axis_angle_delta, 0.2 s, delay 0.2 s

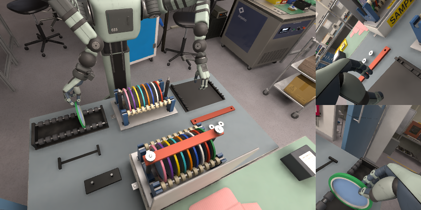R 481 -319 134, 42 -2 -91, -3 -100 0, 3, tips 13 32 105, 20 47 106, 5 47 106, -8 34 53. L 553 297 117, 0 -1 -100, -100 0 0, 41, tips 12 -13 104, 20 -66 105, 5 -66 105, -8 -34 55. Base. Camera 1041 -228 734, -55 32 -77, 41 91 9

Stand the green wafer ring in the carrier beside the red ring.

right position: 0.0 -0.1 2.9; gripper: 0.0; thumb: 0.0 0.6 -0.2; index: 0.0 -0.3 -0.1; middle: 0.0 -0.3 -0.1; ring: 0.0 0.0 -0.3
left position: 0.0 0.0 0.0; rotation: 0.86 -0.50 -0.06 0.1; gripper: 4.2; thumb: 0.0 0.0 0.0; index: 0.0 0.0 0.0; middle: 0.0 0.1 0.0; ring: 0.0 0.0 0.0
base: 0.0 0.0 0.0
